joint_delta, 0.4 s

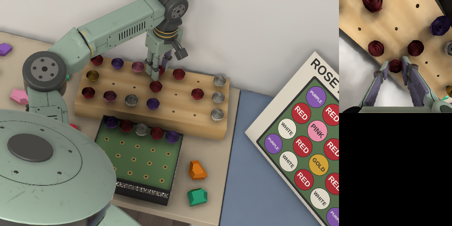R joints -53 104 88 74 77 96 86, 808 155 80, 0 0 -100, -95 32 0, 31. Torso joints 534. Base. Camera -137 -300 1261, 56 23 -79, 54 -83 13

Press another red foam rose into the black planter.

R507537474475474539506492 B500500500
